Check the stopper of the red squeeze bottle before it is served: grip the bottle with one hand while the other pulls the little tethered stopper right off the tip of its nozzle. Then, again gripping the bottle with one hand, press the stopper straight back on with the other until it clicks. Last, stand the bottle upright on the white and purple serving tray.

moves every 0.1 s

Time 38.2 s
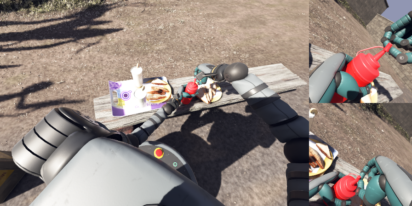C559 R554600342496599516485484598000t516539606i519553609m506545563r490544555l478542551e587563250 L560623342598511515515504401024t524477622i521435624m505442624r487435621l473412610e472611263

R501508499t503513493i503486491
Rt503512494i503487492
R501508499t503511494i503488492
Rt502511495
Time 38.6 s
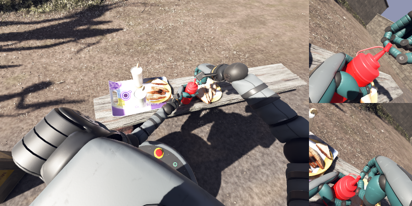C559 R554601342496599516485483597000t516539606i519553608m506545562r490544555l478542551e587563250 L560623343598511515515504401024t523477622i521435624m505442624r487435621l473412610e472611263

Rt502510495i502489493
hold
hold
L498508499
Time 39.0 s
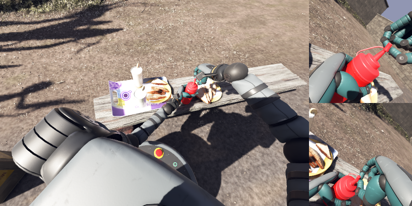C559 R554601342496599516485483597000t517538605i520553609m506545563r490544555l478542551e587563250 L560623343598511515515504401024t524477622i521435624m505442624r487435621l473412610e472611263

L498505499
R500507498t501509496i501489493 L498501498
R500505498 L498498498
R500502498 L499495499
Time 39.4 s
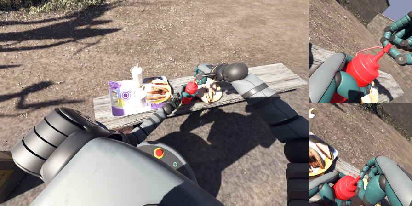C559 R554603348496599516484484597000t517538605i520553608m506545563r490544555l478542551e588565257 L559625349598513516516503401024t522477622i520435624m505441624r487434621l473412610e471613269

R500497499 L499490499
R500490499499500501500 L497483499501500502500
R499484499499500503500 L496477499501500504500t501467490r501504499
R498481500499500506500 L493474499501500507500
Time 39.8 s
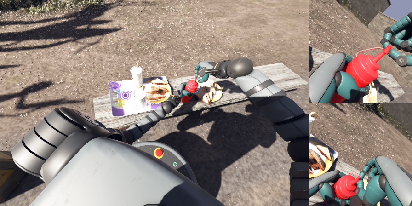C559 R553598348494599515484484598000t517538606i519553608m506545563r490544555l478542551e589563257 L558620349597516517517503401024t519477622i520435624m505441624r487434621l472411609e465613273

R497481500499500509500 L489474498500500509500
R497483500498500512500 L486476498500500512500t503467490l500501500
R497485500497501514500 L485477497499500514500
R495488500497501514500 L484479497499500515500
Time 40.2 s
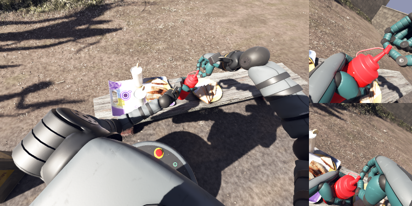C559 R551589348477596512487484598000t517538606i519553608m506545563r490544555l478542551e589560257 L552611348593532516516503401024t520477622i520435624m505441624r488434621l472412610e453609286

R495490500498500514500 L484481498499501515500l500501500
R495493500498500514500 L485484498499501514500
R495496500498500512500 L486486498500500513500
R496498500498500510500 L489489498500500511500t503467490l500501500
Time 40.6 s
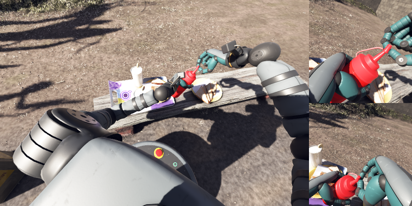C559 R549584348458590510491485598000t517538606i519552608m506545563r490544555l478542551e589562257 L545606347585551515516503401024t521477622i520435624m505441624r488434621l472413610e447603295

R497500500499500508500 L492491499500501508500
R497501500499500506500 L495494499500501506500
R498502500499500503500 L497495499501500504500
hold
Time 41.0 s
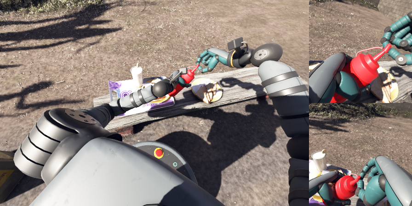C559 R548583348450586508492486599000t517538606i519552608m506545563r490544555l478542551e588563257 L542605347580559513515502401024t522477622i520435624m505441624r488435621l472414610e446601298

hold
R498503499 L501497500
Lt503467490l500501500
Rt501507497i501492495
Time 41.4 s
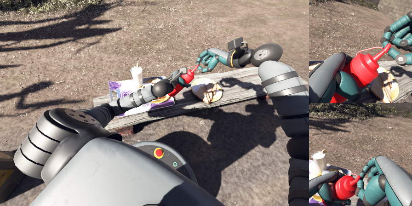C559 R548583348450586508492486599000t517538606i519552608m506545563r490544555l478542551e588563257 L542605347579559513515503401024t522477622i520435624m505441624r488435621l472414610e446601298

Rt500502499i500497498
Rt500499500i500501500
Rt500498500
R500500499500500501500t500497500i500503501
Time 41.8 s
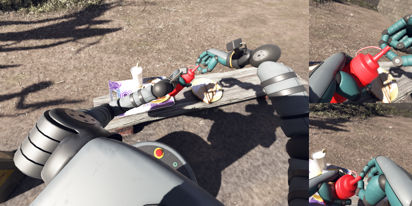C559 R547584348450586508492486599000t516538605i519552608m506545562r490544555l478542551e588563257 L542604346580559514514503401024t523477622i520435624m505442624r488435621l472415610e446601298

R500499499t500497500i500503500
Rt501494500i500508500m500500502r500499501l500499501
Rt501492502i499509500m500499506r500497503l501497503
Rt501494502i499507500m500498507r500499505l500499504
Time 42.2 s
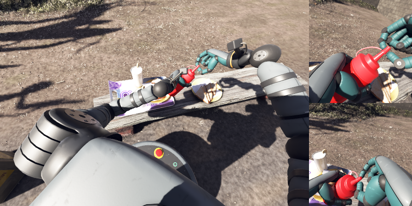C559 R547584348449586508492486599005t517532606i519560608m506544565r490542557l478540551e588563257 L542604347580559514515504401024t523477622i520435624m505442624r488435621l472415610e447601298

Rt501498501m500499507r500497505l500499503
Rt500501500m500500506r500499506l500500506
hold
Rr500501503
